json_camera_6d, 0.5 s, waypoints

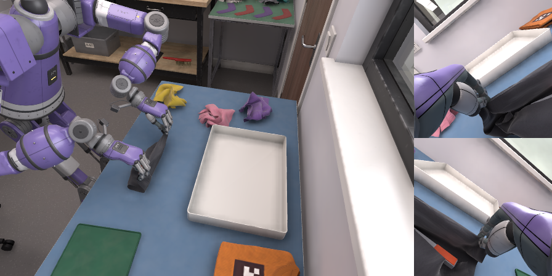R -213 110 867, 25 75 62, 94 -2 -35, 0, tips 15 50 120, 21 60 126, 3 55 124, -12 51 122. L -164 -29 1007, 25 74 62, -94 3 34, 0, tips 17 -55 118, 23 -58 126, 5 -50 123, -13 -49 122. Base. Camera 762, 3 -72 -69
{"right": {"position": [-0.213, 0.110, 0.867], "rotation": [0.242, -0.666, 0.705, 0.938, -0.024, -0.345], "gripper": 0.000, "thumb": [0.015, 0.050, 0.120], "index": [0.021, 0.060, 0.126], "middle": [0.003, 0.055, 0.124], "ring": [-0.012, 0.051, 0.122]}, "left": {"position": [-0.164, -0.029, 1.007], "rotation": [-0.239, 0.667, -0.705, -0.939, 0.026, 0.344], "gripper": 0.000, "thumb": [0.017, -0.055, 0.118], "index": [0.023, -0.058, 0.126], "middle": [0.005, -0.050, 0.123], "ring": [-0.013, -0.049, 0.122]}, "base": [0.000, 0.000, 0.000]}

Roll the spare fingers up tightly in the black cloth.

{"right": {"position": [-0.214, 0.108, 0.866], "rotation": [0.242, -0.666, 0.705, 0.938, -0.023, -0.345], "gripper": 0.000, "thumb": [0.020, 0.073, 0.106], "index": [0.020, 0.034, 0.114], "middle": [0.004, 0.046, 0.119], "ring": [-0.012, 0.051, 0.122]}, "left": {"position": [-0.164, -0.032, 1.006], "rotation": [-0.239, 0.668, -0.705, -0.939, 0.025, 0.343], "gripper": 0.000, "thumb": [0.020, -0.075, 0.106], "index": [0.019, -0.033, 0.115], "middle": [0.005, -0.044, 0.120], "ring": [-0.013, -0.049, 0.122]}, "base": [0.000, 0.000, 0.000]}
